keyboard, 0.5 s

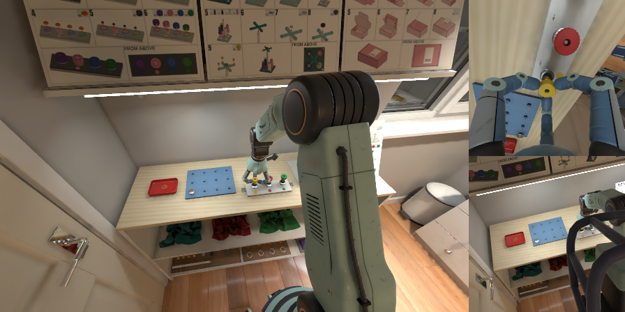R 96 600 496, -1 100 1, -7 1 -100, 25, tips 0 -20 133, 18 11 133, -18 10 133. Base. Head -25 42. Camera 666, 0 67 74, 100 0 0

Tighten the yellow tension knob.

> e5 x19 thumb 0 7 -5 index -11 -6 -7 middle 11 -7 -8
